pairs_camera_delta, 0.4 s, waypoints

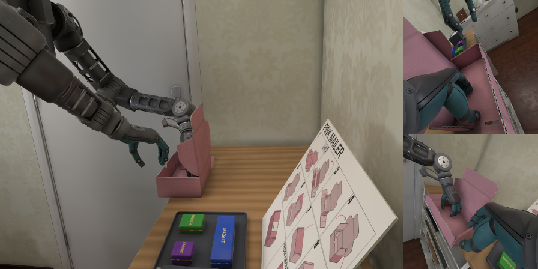R -149 76 947, 14 86 49, 90 -31 29, 39, tips 23 23 125, 21 79 126, 4 76 126, -13 74 122. L -40 128 1146, 12 95 29, -11 -27 96, 50, tips 15 -14 125, 21 -79 125, 4 -80 125, -12 -80 122. Base. Camera 1283, -7 -96 -28

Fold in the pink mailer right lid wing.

R: position x=-1 y=+1 z=+0 rotation rx=+0.0 ry=+0.0 rz=+0.1 grip=-13 thumb thumb_x=+34 thumb_y=+81 thumb_z=-52 index index_x=+6 index_y=+61 index_z=-24 middle middle_x=+1 middle_y=+74 middle_z=-19 ring ring_x=-5 ring_y=+69 ring_z=-22 | L: position x=-5 y=+15 z=+6 rotation rx=-0.4 ry=+0.1 rz=+0.4 grip=-15 thumb thumb_x=+1 thumb_y=-6 thumb_z=+0 index index_x=+0 index_y=+1 index_z=+1 middle middle_x=+0 middle_y=+1 middle_z=+0 ring ring_x=+0 ring_y=+0 ring_z=+0 | base forward=+0 left=+0 turn_left=+0.0
